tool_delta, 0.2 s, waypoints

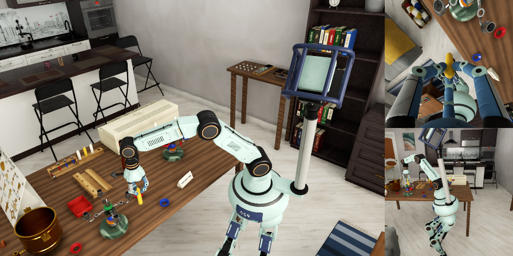R -309 926 977, 0 100 0, 36 0 93, 14, tips 0 -13 146, 13 8 146, -14 8 146. Base. Camera 1230, -3 52 85, 100 6 0

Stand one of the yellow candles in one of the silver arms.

R499500499500500500486t500511494i483493491m516491491 B544487488
